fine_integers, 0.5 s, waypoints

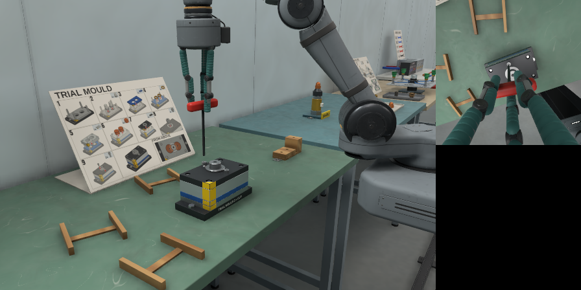R 508 287 246, 1 -2 -100, 38 -92 3, 29. Base. Camera -65 922 411, 60 -74 -30, -77 -63 -1
50844,28678,24645,30564,6067,33,2937,0,0,0

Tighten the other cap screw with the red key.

50669,29151,24560,23315,20991,-7,2033,3,2,0
